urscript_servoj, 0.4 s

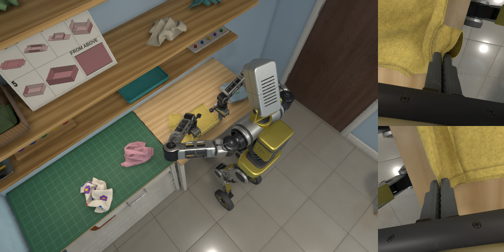R joints 89 20 -118 106 -92 58 -6, 341 -38 817, -11 9 -99, 99 0 -11, 3. L joints 97 59 -116 122 -89 70 -30, 331 218 880, -13 -9 -99, -99 0 13, 3. Torso joints 420. Base. Camera -242 702 2303, 40 -31 -86, -64 -77 -3
servoj([1.5532, 0.3562, -2.0664, 1.8436, -1.5991, 1.0166, -0.0990]) # right
rq_move(248) # right
servoj([1.6854, 1.0334, -2.0278, 2.1245, -1.5484, 1.2190, -0.5176]) # left
rq_move(249) # left
set_torso([0.420])
set_base([0.000, 0.000, 0.0000])

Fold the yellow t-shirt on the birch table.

servoj([1.5235, 0.3492, -2.0291, 1.7209, -1.4664, 1.0653, -0.2551]) # right
rq_move(254) # right
servoj([1.6552, 0.9301, -1.9898, 1.9184, -1.4263, 1.2639, -0.6405]) # left
rq_move(255) # left
set_base([0.000, 0.000, 0.0002])
